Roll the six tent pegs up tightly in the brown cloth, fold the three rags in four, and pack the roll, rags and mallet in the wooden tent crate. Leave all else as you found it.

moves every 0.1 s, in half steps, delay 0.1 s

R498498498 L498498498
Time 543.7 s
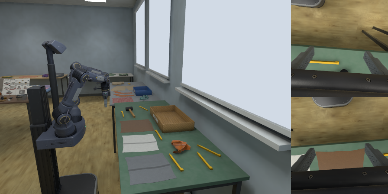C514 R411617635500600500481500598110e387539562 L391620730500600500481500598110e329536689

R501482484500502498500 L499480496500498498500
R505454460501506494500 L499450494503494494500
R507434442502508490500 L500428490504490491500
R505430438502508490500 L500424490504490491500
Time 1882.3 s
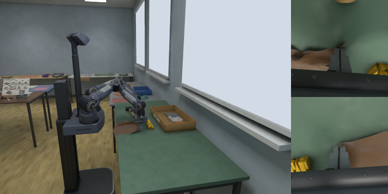C514 R491670614499600500402499480002e431574649 L476668669498594465597510520002e426578737

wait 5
R501488496 L502490498507500497500
R503476496500500502500e498498502 L506480501513502494500
R503470496 L510474500518502493500
R505472497500500502500 L512474502517500495500
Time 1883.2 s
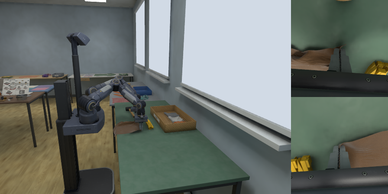C514 R491667613499600500402499480002e431573649 L477666669500595469598507520002e426574735

R509472498 L514474501515500497500
R513474498 L516476501513500498500
R516476499500500498500 L516478501510500500500
R516476499 L516476503510500500500
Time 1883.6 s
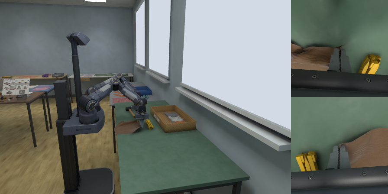C514 R493662613498600500402498480002e431571648 L480661670502598480598502520002e428568729

R516476499501500496500 L518474503511500498500
R516476499 L518476501510500500500
R516478499 L520478502510500500500
R520480500 L520480502510502502500
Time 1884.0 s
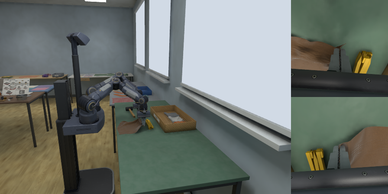C514 R497657613500600500402500480002e432569647 L484656671502599487598500521002e430565725

R522480502 L522482504510500502500
R522482502 L522482502508500501500
R520482502 L522482502508500501500
R520482502 L522482502508500501500
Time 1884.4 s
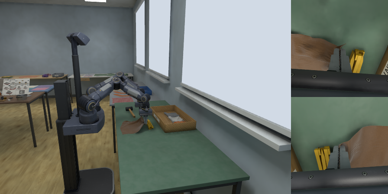C514 R502653614500600500402500480002e434569645 L489653672501600493598500520002e432564721

R522482502 L522482504510500502500
R522484500 L522482504508500501500
R522486502 L524486504
R524490504 L526492505502500500500
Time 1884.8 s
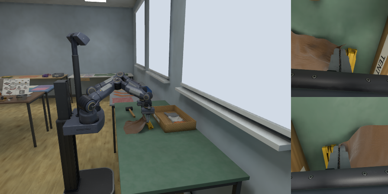C514 R507649614500600500402500480002e437568642 L494649672500600499598500520002e435563716

R526492505500500502500 L526494505500500502500
R526494505 L526494503
R526494503500500502500 L526494505500500502500
R522494502500500502500 L524492504
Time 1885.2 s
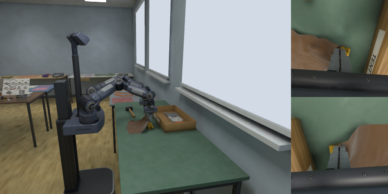C514 R512648615499600499402499480002e441570640 L500648674498600499598502521002e437566713

R514496501 L514494503500500502500
R504498501 Le507512497
L498498500
hold
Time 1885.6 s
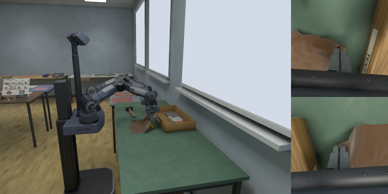C514 R516647616498600499402498480002e443571638 L504647674497600499598503521002e439568711

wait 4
L498498500
R498498498 L497498504
R499498496 L499498506
R501498496 L499498506
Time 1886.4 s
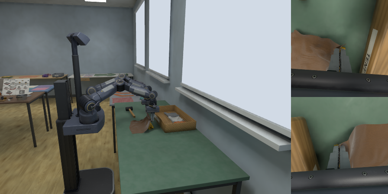C514 R516647616498600499402498480002e443571638 L504647675497600499598503521002e439568712

R501498496500500502500 L497500506
L497500506
R498498498 L497498506
R500498498 L499498508
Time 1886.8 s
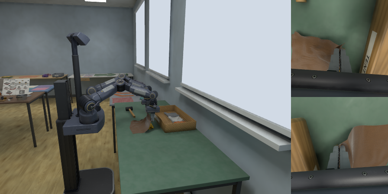C514 R516647615497600499402497480002e444571637 L504647676497600499598503521002e439568713

R498498500 L498498498
hold
hold
hold
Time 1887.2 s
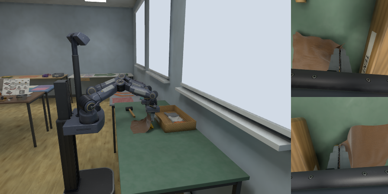C514 R516647616497600499402497480002e444571637 L504647676497600499598503521002e439568712

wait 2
R504506501 L502504500
R508512501500500502500 L508510501500502502500
R512514502 L512514502
R512514502500500502500 L512514502502500502500
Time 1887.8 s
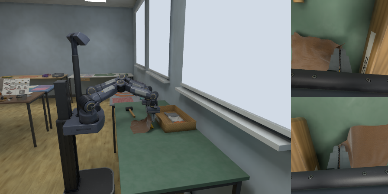C514 R518649616496600499402496480002e445573636 L505649676496600499598504520002e439570712

R510514502502500502500 L510514502502500502500
R510514502502500502500 L510514502500500502500
R510514502500500502500 L510514502500500502500
R510514502500500502500 L510514502500500502500
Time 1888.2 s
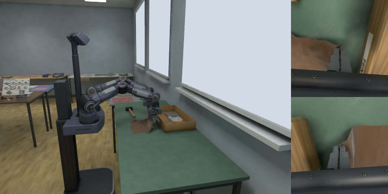C514 R521652617494600499402494480002e448576634 L508652677494600499598506520002e442573710

R508514501500500502500 L508514501500500502500
R506516501500500502500 L506516501500500502500
R506518501500500502500 L504518501500500502500
R506518501500500502500 L504518501500500502500
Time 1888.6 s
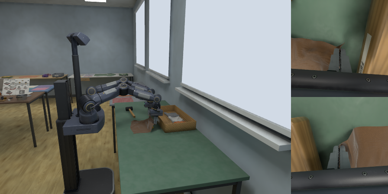C514 R522656617492600499402492480002e451579632 L510656678493600499598507520002e443577707

R506518501500500502500 L506518501
R504518499 L506516501500500502500
R504516501500500502500 L504516501
R504516501 L504516501
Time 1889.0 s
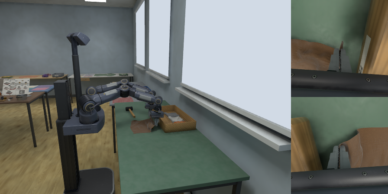C514 R524660618491600499403491480002e453583630 L512660678491600498598509520002e445581705

R502518498 L502518500
R500518500 L500520500
R500518500 L500518500
R498518498 L498516500
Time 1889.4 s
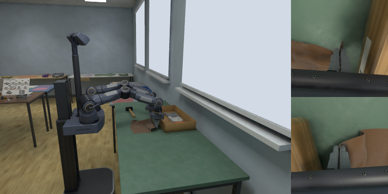C514 R525664618490600498403490480002e455586629 L512664678491600498598509520002e446584704

R498512498 L498510500
hold
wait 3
R496502499 L496502499
R494504497500500498500 L494506499
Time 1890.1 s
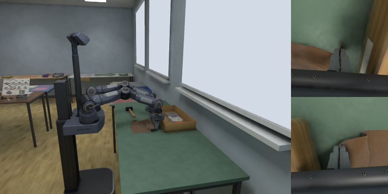C514 R525666618490600498403490480002e455587628 L513666678491600498598509520002e446586704

R492506499 L492508499
R492506499500500498500 L492506499
L494504499500500498500
hold
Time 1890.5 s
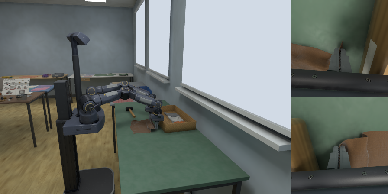C514 R524668618492600498402491480002e454587630 L512668678491600498598509520002e446586704

hold
hold
R500498500500500498510 L500496500500500500510
R504496501500500498516 L504496501500500500516
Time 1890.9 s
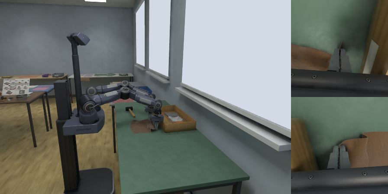C514 R524668618492600499402492480002e454587630 L512668678492600499598508520002e446586705

R504496501 L504496501
R504496499 L504496499
hold
R500494500 L500494500
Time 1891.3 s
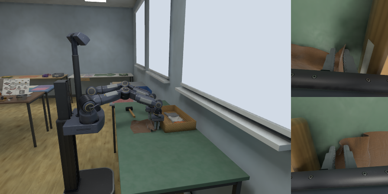C514 R525667618492600499402492480018e455587629 L513668678492600498598509520018e446586704

R498488500 L498488500
R498482500 L498480500
R498474498 L496472497
R498470498 L496470499
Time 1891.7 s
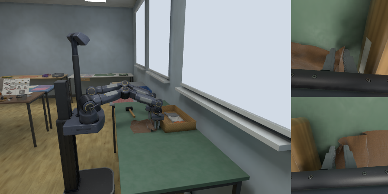C514 R526665618492600499402492480018e455586629 L513665678492600499598509520018e446585704

R498478500 L498480500
hold
L498498500
hold
R496498499
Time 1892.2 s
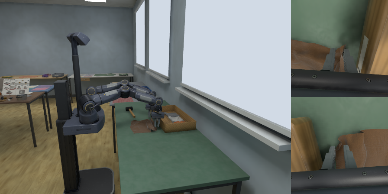C514 R526661618492600499402492480018e454584629 L513662678492600499598509520018e446583704

hold
R493488505500500498508 L493490503496500497504
R484472511501500492500 L488478508494500491500
R476462522502500488519 L481468513490500486507e473470558
R472466529502500490500 L479464514488498486500
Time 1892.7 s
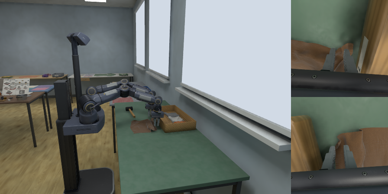C514 R524659619495600499402495480018e452581632 L512660679494600496598506520022e444580708

R471476535501502494526 L479470516486498489507
R472488542 L479482516481500492500
R471492548500500500513 L476490518477500494506
R471494550 L476490522476500496500
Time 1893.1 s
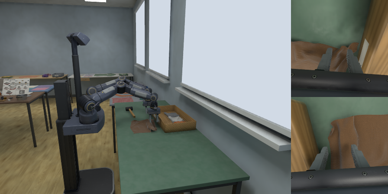C514 R519654627500600500402500480051e443576639 L508654682503599486598500520032e437575721

R471494548500500500514 L476488522476500496506
R471494546 L476490520477500494500
R471494548500500500513 L476490520477500494506
R471494548 L476490520476500496500
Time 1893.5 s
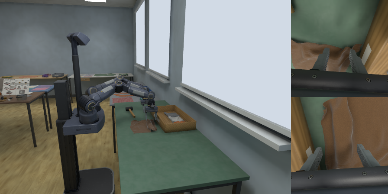C514 R513653637500600500402500480077e437575645 L503652687507595469598500521044e428575733

R477494536 L481492515482500497500
hold
L496496497
R499500496
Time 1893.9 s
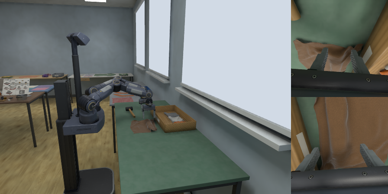C514 R509652645500600500402500480090e432575648 L500651691510590458598500521050e422577740

hold
R496508499500500498500
R496528497501500496500
R494544497501498494500
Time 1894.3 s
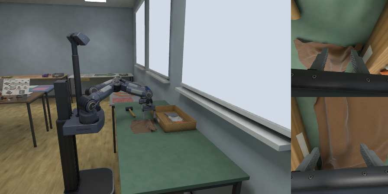C514 R509653645500600500402500480090e432575648 L500651691509590458598500521050e422577740

R495546495501498492500
R494536497
hold
R498502498502500498500
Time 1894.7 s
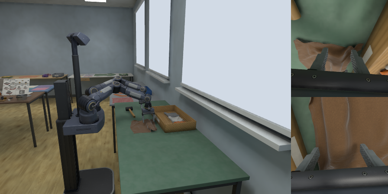C514 R508662644504600500402504479090e431579650 L500651691509590458598500521050e422577740

R498498498
hold
hold
R498500498
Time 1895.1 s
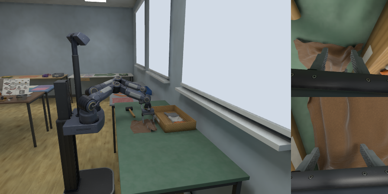C514 R508662645505600501402505479090e431578651 L500651691509590458598500521050e422577740

R498506498
R500510498
R500510498500502500500
R498510498
